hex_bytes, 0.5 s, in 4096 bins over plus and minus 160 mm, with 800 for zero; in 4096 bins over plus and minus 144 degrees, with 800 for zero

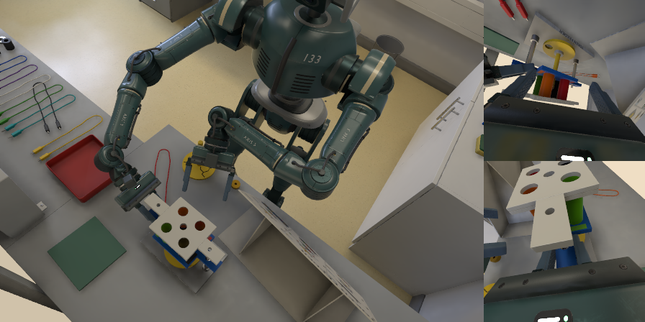R -102 826 330, 68 49 -54, -62 -1 -79, 32. L 10 792 400, -14 65 -75, 98 1 -18, 104. Base. Camera 941, 12 83 54, 99 -14 0

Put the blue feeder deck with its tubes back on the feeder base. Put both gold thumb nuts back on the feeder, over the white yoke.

7757FC850800800800FFF8008008008008008000F2800800800
